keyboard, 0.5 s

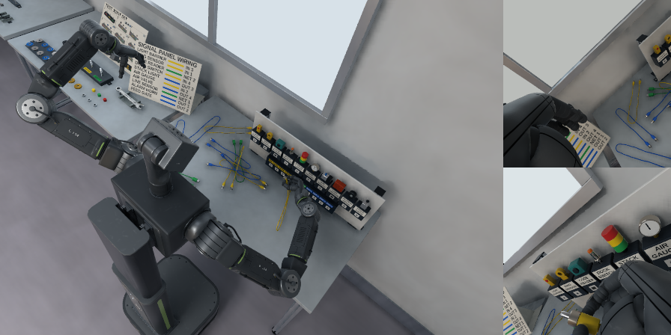R 282 1117 798, -82 15 56, 58 18 80, 4, tips 15 25 91, 15 45 93, 5 38 53, -9 36 47, -18 35 43. L -344 803 1016, 0 100 0, -66 0 -75, 81, tips 13 10 103, 18 -89 104, 3 -90 105, -11 -90 102, -24 -88 86. Base. Camera 1390, 10 79 60, 99 -13 0

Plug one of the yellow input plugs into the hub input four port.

R> r98 i3 j2 x4
